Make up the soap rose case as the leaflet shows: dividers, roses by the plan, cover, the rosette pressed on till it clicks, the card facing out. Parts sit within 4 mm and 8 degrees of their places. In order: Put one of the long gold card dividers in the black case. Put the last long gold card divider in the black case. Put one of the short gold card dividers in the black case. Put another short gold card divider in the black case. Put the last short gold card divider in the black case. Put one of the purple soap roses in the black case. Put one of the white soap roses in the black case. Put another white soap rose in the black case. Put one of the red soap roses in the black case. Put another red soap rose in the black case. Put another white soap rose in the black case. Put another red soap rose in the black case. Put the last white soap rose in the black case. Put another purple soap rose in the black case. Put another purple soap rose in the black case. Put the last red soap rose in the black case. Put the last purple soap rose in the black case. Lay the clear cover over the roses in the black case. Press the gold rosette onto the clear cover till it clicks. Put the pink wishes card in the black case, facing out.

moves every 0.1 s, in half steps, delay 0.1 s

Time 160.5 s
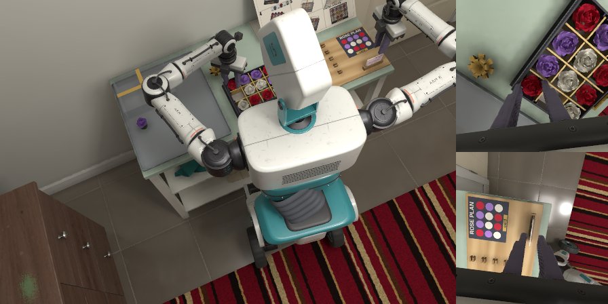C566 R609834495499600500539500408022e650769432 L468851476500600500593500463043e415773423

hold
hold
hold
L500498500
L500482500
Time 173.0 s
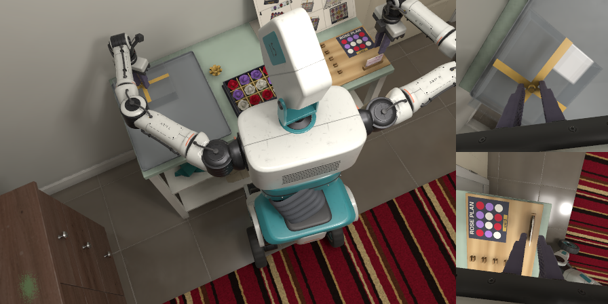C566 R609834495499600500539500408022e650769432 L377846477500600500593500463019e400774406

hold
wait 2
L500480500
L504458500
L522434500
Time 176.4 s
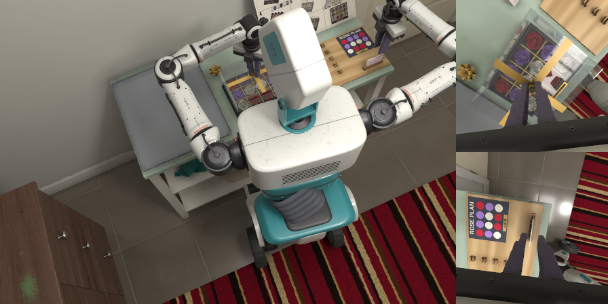C566 R609834495499600500539500408022e650769432 L491831472500600500593500463014e428761431

L498532500
L500534498
L500532500
L500530500
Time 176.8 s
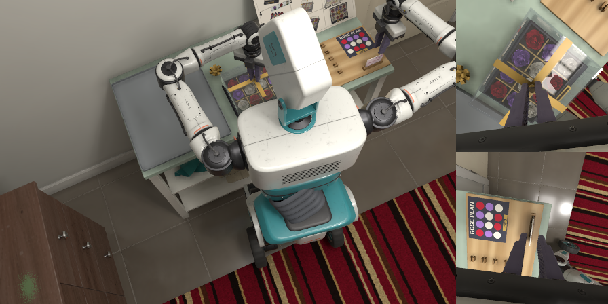C566 R609834495499600500539500408022e650769432 L491839472500600500593500463014e428765432

L500530500
L500522500
L500514500
hold
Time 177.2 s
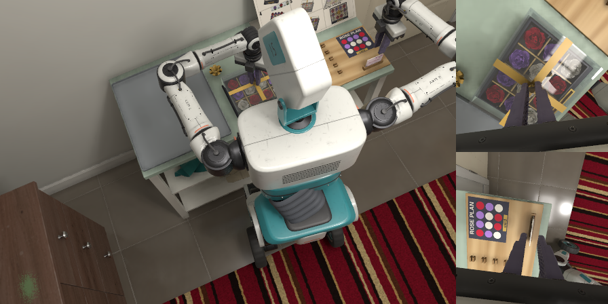C566 R609834495499600500539500408022e650769432 L491844472500600500593500463014e428768432

hold
hold
L500502500500500500517
hold
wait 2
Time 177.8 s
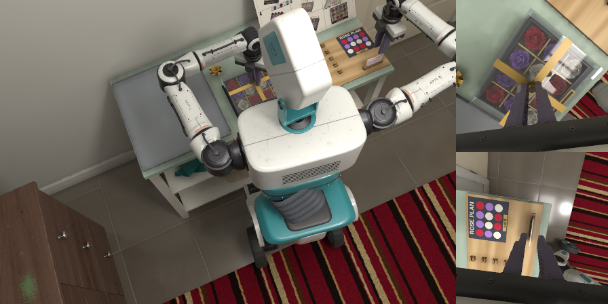C566 R609834495499600500539500408022e650769432 L491844472500600500593500463024e428768432

hold
hold
L500492500
L500474500e500480498
L487456509
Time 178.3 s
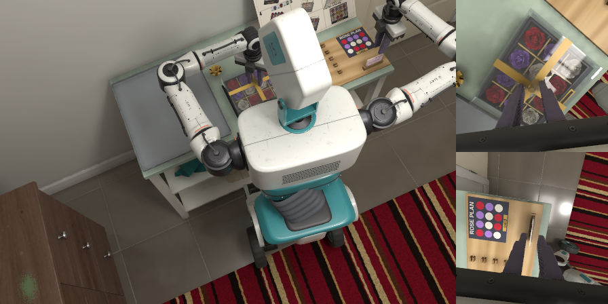C566 R609834495500600500539500408022e650769432 L491842472500600500593500463031e428767432

L463446522
L437454537500500500540
L420476547500500500540
L412496552500500500540
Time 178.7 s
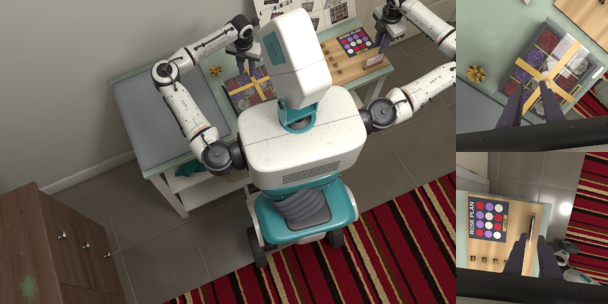C566 R609834495499600500539500408022e650769432 L479833479500600500593500463031e423763429

L409506554500500500540
L409514554502500500540e487506492
L412526552502500500526
L422540548
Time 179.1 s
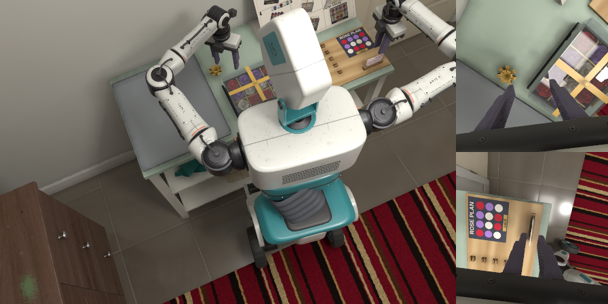C566 R609834495500600500539500408022e650769432 L462835490501600500593499463071e420765427

L437558537
L459560526
L478548514
L493530505
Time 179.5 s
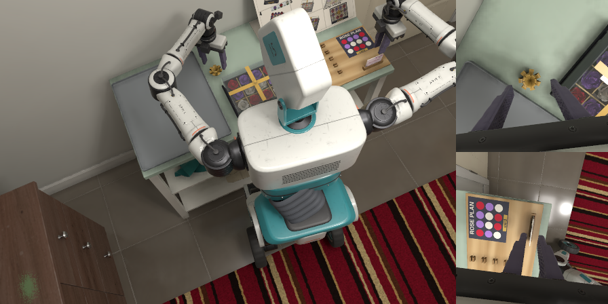C566 R609834495500600500539500408022e650769432 L450847497501600500593499463075e420771428

hold
hold
hold
hold
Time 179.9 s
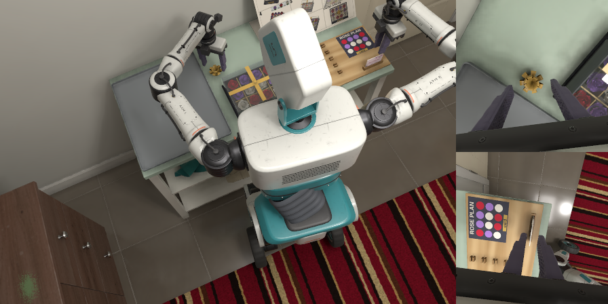C566 R609834495499600500539500408022e650769432 L449849497500600500593500463075e420774428

L502512502
L502526502500500502500
L502536502
L502540500
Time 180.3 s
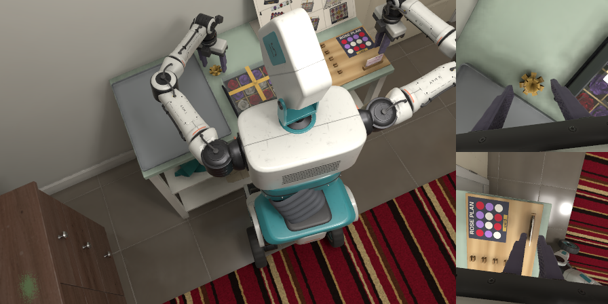C566 R609834495499600500539500408022e650769432 L450854497500600500593500463075e421776428

L500536500
L500526500e502506500
L500512500
hold
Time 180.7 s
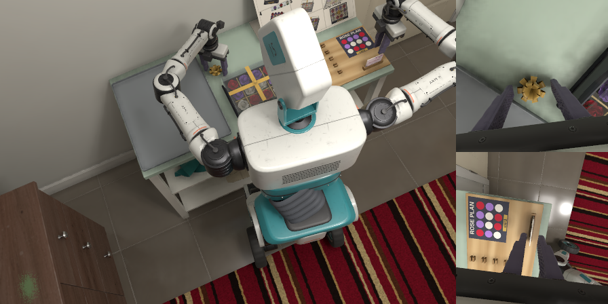C566 R609834495499600500539500408022e650769432 L450859497500600500593501463075e422778429

L500500500
L500500500500500500460
L500500500500500500460
L500500500500500500460
hold
L500500500500500500460
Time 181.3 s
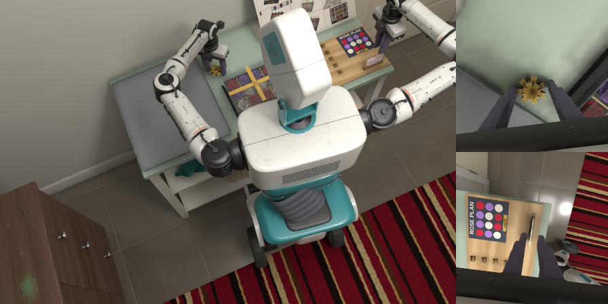C566 R609834495499600500539500408022e650769432 L450859497500600500593501463053e422778429

L500500500500500500490
L500500500500500500490
L500500500500500500490
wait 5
L500480500
L502456498
L509428495498498498500
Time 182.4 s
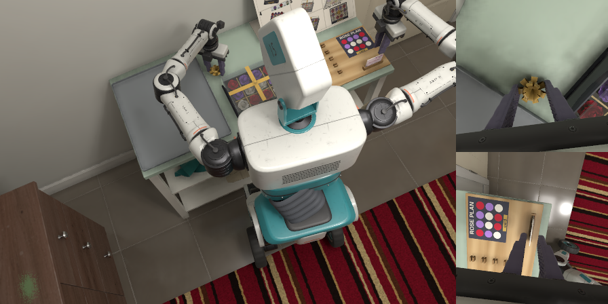C566 R609834495500600500539500408022e650769432 L450857497499600501593501463050e421776428

L517410490498494500500
L535406478498488500500e497446494
L554416466498484500500
L572440454498480500500
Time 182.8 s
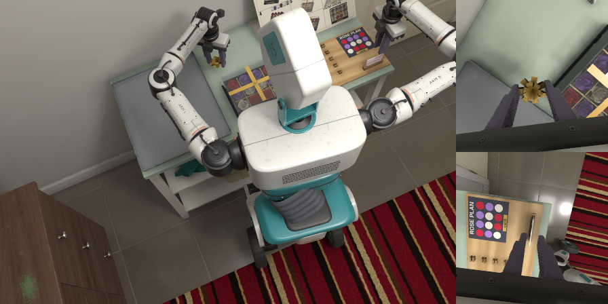C566 R609834495500600500539500408022e650769432 L454840495500600500595500467050e421768428

L586462447498474500500
L593482444498472500500
L595496442498472498500
L591506444500474498500e521490512
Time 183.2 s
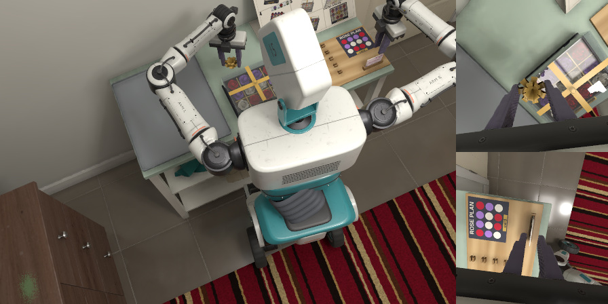C566 R609834495499600500539500408022e650769432 L472831484499600500599501485050e422762428

L582510449500476500500
L563514463498482500500
L537518478498488498500
L515512490
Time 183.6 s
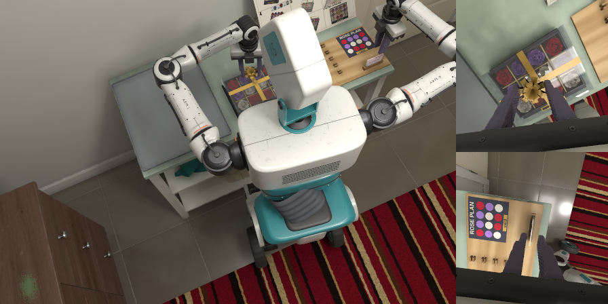C566 R609834495499600500539500408022e650769432 L490833473499600500600501503050e428762431

hold
hold
hold
L500512500
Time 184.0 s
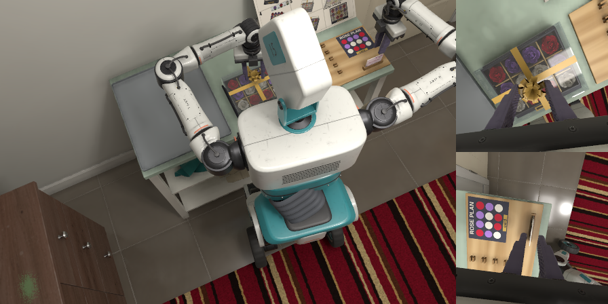C566 R609834495499600500539500408022e650769432 L491834472500600500600500505050e428762431

L500524500
L502524500
L500520500
L500516500
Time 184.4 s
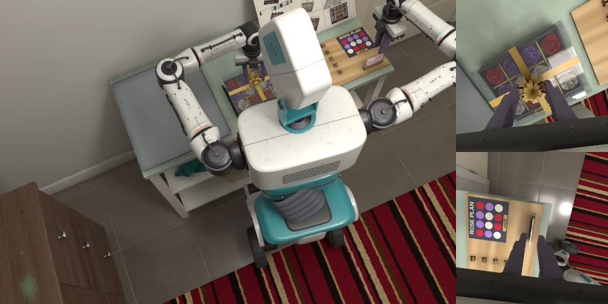C566 R609834495499600500539500408022e650769432 L491838472500600500600500505050e428764432

L500516500
L500514500
L500512500
L500508500
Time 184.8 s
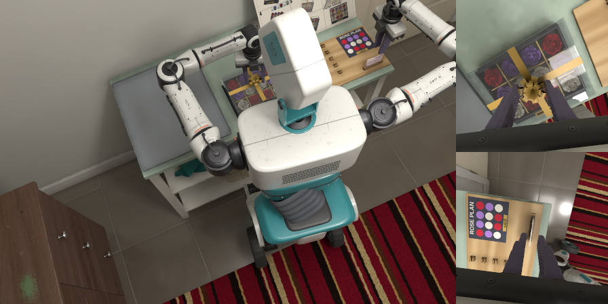C566 R609834495499600500539500408022e650769432 L491841472500600500600500505050e428766432

hold
hold
L500502500
L500496500
L500492500
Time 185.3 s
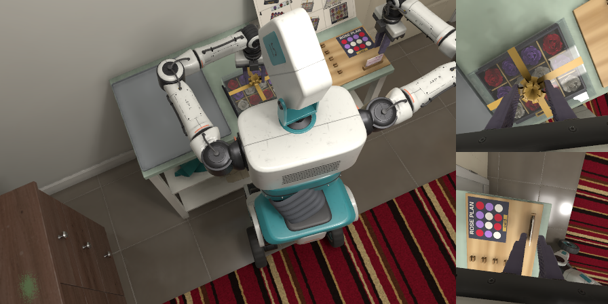C566 R609834495499600500539500408022e650769432 L491841472499600500600501505050e428766432

L500488500
L502490500
hold
hold
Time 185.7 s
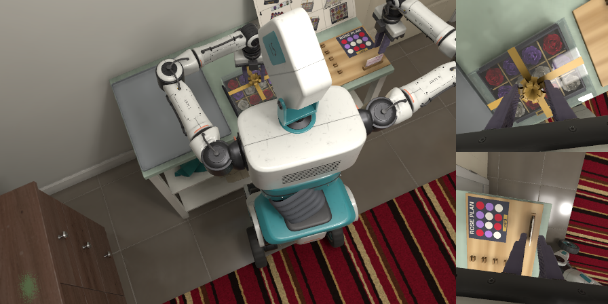C566 R609834495500600500539500408022e650769432 L491840472500600500600500505050e428765432

L502498500
L502502500
L502504500
L502504500
L502502500
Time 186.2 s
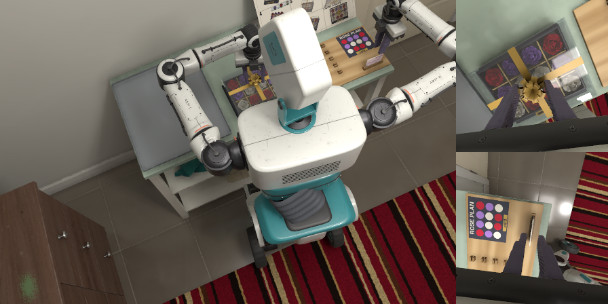C566 R609834495499600500539500408022e650769432 L491841472499600500600501505050e428765432

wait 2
L500500500500500498516
R500502500500500498500 L500498500
R500516500 L500480500e496484496
R500532500 L500456500
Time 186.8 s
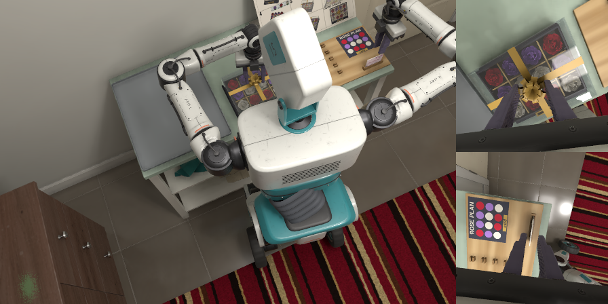C566 R609835495500600500539500408022e650769432 L491841472499600500600501505050e428764432

R500536500 L502424500
R500532500 L496408498
R500520500 L469412490
L440430481
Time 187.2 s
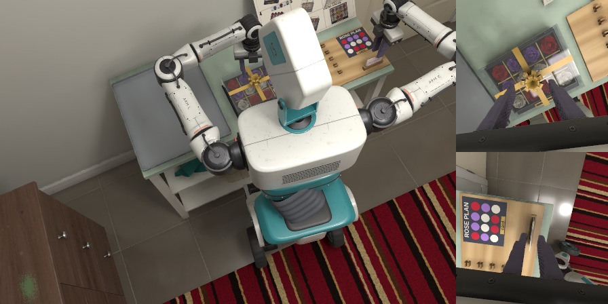C566 R609842495500600500539500408022e650771432 L490824471500600500600500505066e426756429

L415460472e434482446
L399486466e425496437
L393500464e423508431
L393502464e430514428
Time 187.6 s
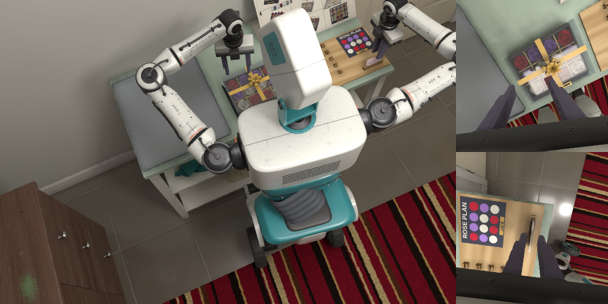C566 R609842495500600500539500408022e650770432 L470816465500600500600500505066e410755416

L393500464e436516424
L395500466e444516423
L395500466e450518422
L393500464e458518423
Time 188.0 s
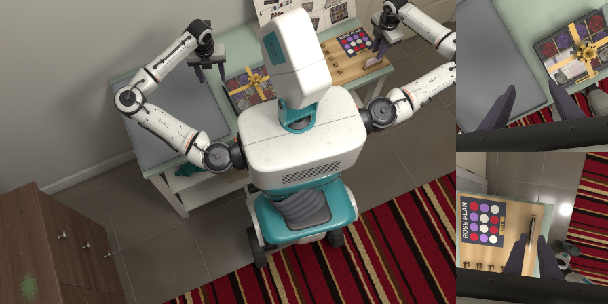C566 R609842495500600500539500408022e650771432 L447817458500600500600500505066e397759398

L393500464e465516422
L395502466e470520424
L401514467e477522433
L413526472e483520440
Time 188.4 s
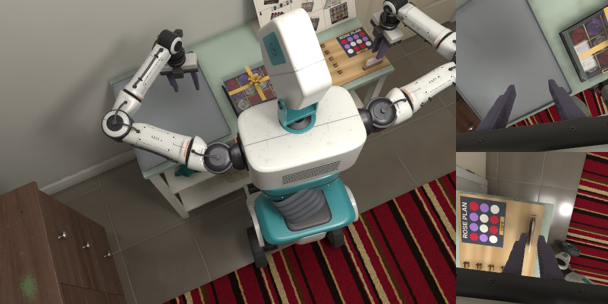C566 R609842495500600500539500408022e650771432 L424817450500600500600500505066e390763382

L444534482
L475532491
L492520497
hold
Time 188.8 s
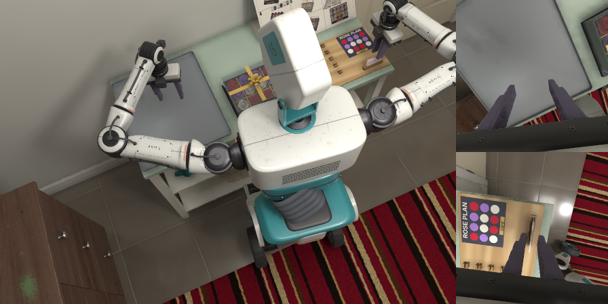C566 R609842495500600500539500408022e650771432 L414823447500600500600500505066e389766377

hold
hold
R498514500
R496530500 L500500500
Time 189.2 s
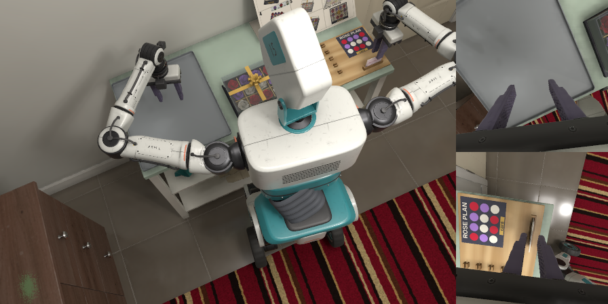C566 R609842495500600500539500408022e650771432 L414824447500600500600500505066e389766376

R498534500
R500528502
R500516500
R500506500
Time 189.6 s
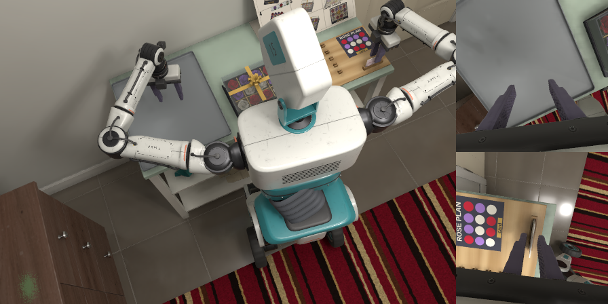C566 R609849495500600500539500408022e649772433 L414824447500600500600501505066e389766376

hold
R500500500500500500478
hold
hold
hold
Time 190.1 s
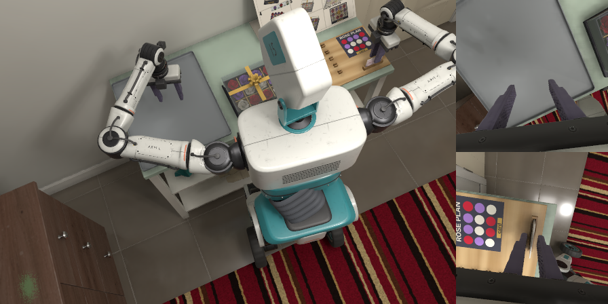C566 R609849495500600500539500408001e649772433 L413824447500600500600500505066e389766376

hold
hold
R500480500
R498456498500500502500
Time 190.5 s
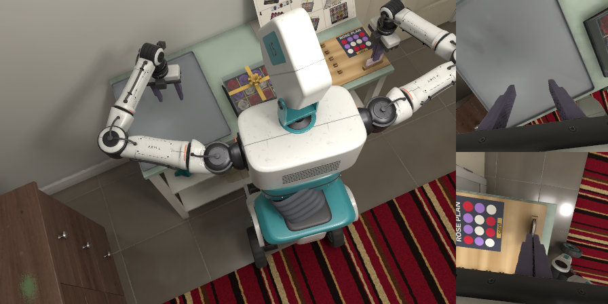C566 R609849495500600500539500408001e649772433 L413824447500600500600500505066e389766376

R487430494
R471416487
R446420478
R425436467e483472522
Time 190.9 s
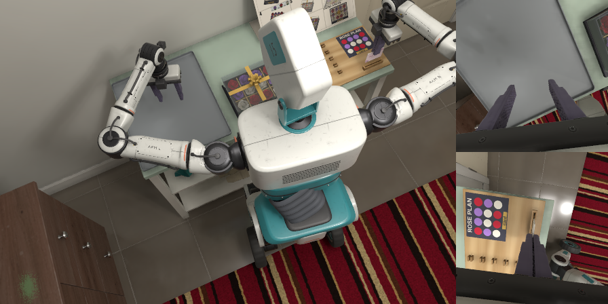C566 R606835494499600500539501408001e650770433 L414824447500600500600500505066e389766376

R410454460
R404468457
R400480455
R398486454
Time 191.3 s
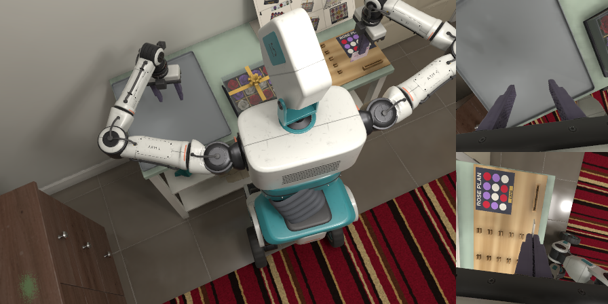C566 R587824486500600501539501408001e645764439 L413824447500600500600500505066e389766376

R398492454e452470547
R398496456
R398498454
R396500454
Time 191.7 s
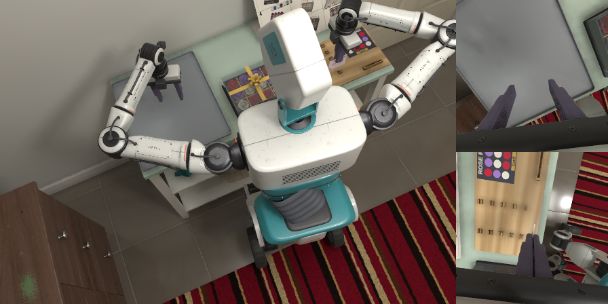C566 R562822475500600500539500408001e631757452 L413824447499600500600501505066e389766376

R398500454
R398502456e412472544
R398504456e407472540
R398506456e399480535
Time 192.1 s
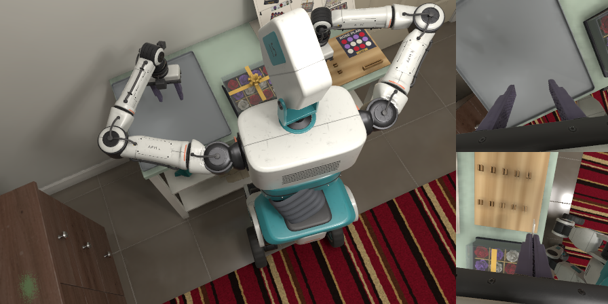C566 R543822466500600500539500408001e617753460 L414824447499600500600501505066e389766376

R398512456e398486529
R398518454
R402526457
R406536459
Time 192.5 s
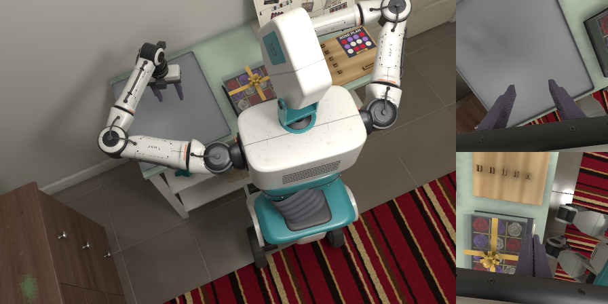C566 R518825455501600500539500408001e588749468 L413824447499600500600501505066e389766376

R419554467
R436566475
R463558486
R484542496
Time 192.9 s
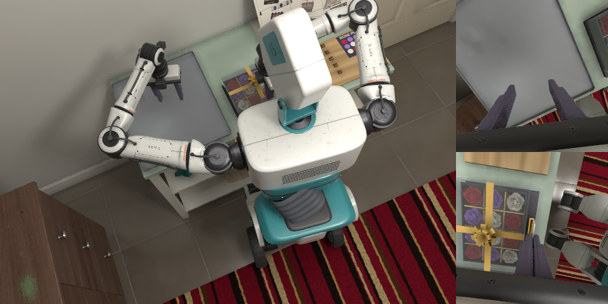C566 R503835449501600500539500408001e574753469 L413824447499600500600501505066e389766376

R496524502
hold
hold
hold
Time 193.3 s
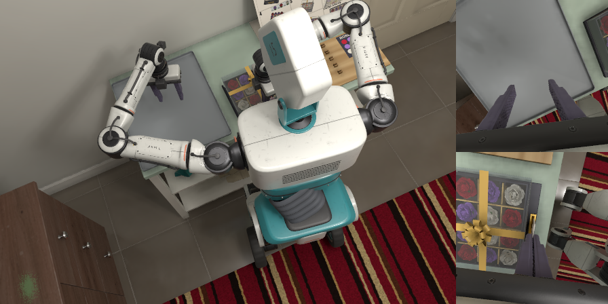C566 R501841448500600500539500408001e571757469 L414824447500600500600500505066e389766376

R502508502500498500500
R502518504
R502522502
R502520500
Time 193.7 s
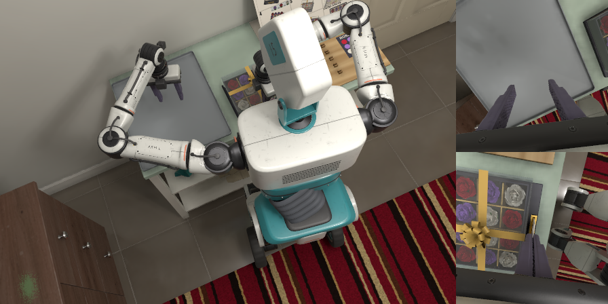C566 R501844449500600500540500408001e571758470 L413824447500600500600500505066e389766376

R500518500
R500516500e496502500
R500514500
R500510500
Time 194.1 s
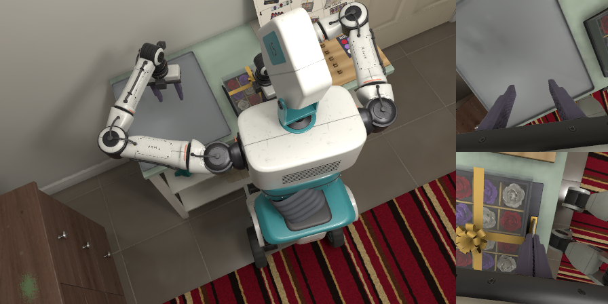C566 R501848449500600500540500408001e570759470 L413824447500600500600500505066e389766376

hold
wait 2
R500500500500500500514
R500500500500500500506
R500490500
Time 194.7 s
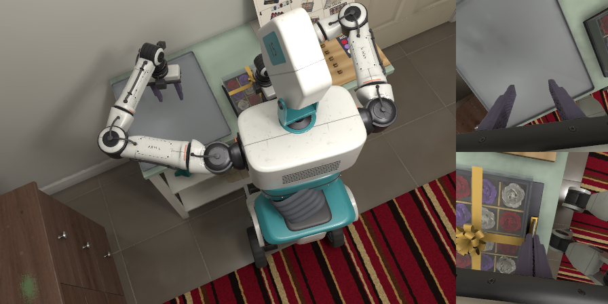C566 R501849449500600500540500408001e570760470 L413824447500600500600500505066e389766376

R500472500
R502448500
R502424500
R514412504
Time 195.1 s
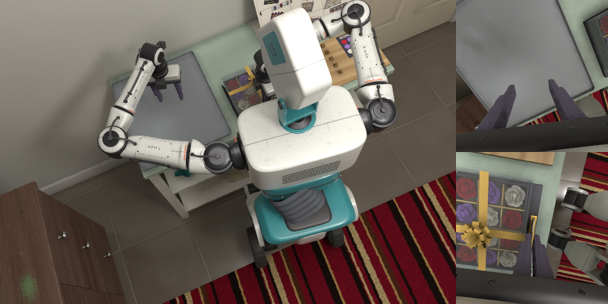C566 R501838449499600500540500408004e572755469 L414824447500600500600500505066e389766376

R537412510
R562428517500500500540
R582452521500500498540
R590474524500500498540e596490489
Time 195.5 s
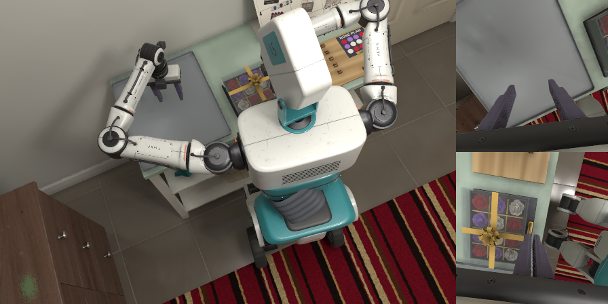C566 R511823451499600500540501408004e582748468 L414824447500600500600500505066e389766376

R590490524500500498540e596502487
R574506518498500498540e578512489 L500500500
R547518511498500498540e547512493
R523518507500500498523
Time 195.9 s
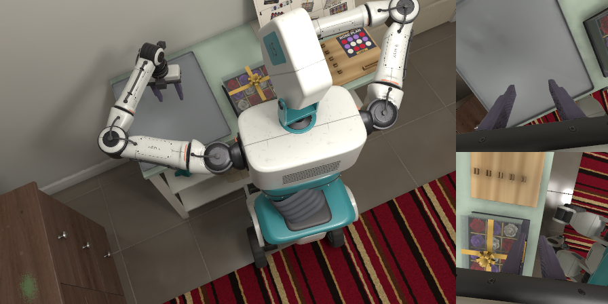C566 R529822456499600500540500408037e602749465 L414824447500600500600500505066e389766376

hold
hold
hold
hold
